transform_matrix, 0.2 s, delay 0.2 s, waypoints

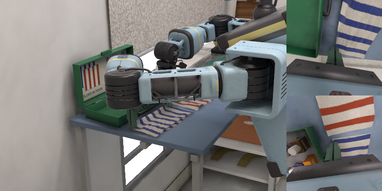R 474 -30 18, 0 -1 -100, -100 7 0, 2. L 488 190 20, 0 -1 -100, -100 7 0, 2. Base. Camera -302 1310 668, 51 -78 -37, -84 -54 -4
right matrix: -0.067 -0.998 0.000 0.474 -0.998 0.067 -0.010 -0.030 0.010 -0.001 -1.000 0.018; gripper: 0.002
left matrix: -0.075 -0.997 -0.005 0.488 -0.997 0.075 -0.007 0.190 0.007 0.004 -1.000 0.020; gripper: 0.002
base: 0.000 0.000 0.000

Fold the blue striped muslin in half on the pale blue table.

right matrix: -0.068 -0.998 0.001 0.473 -0.998 0.068 -0.010 -0.030 0.010 -0.002 -1.000 0.019; gripper: 0.030
left matrix: -0.075 -0.997 -0.004 0.489 -0.997 0.075 -0.006 0.191 0.007 0.003 -1.000 0.019; gripper: 0.030
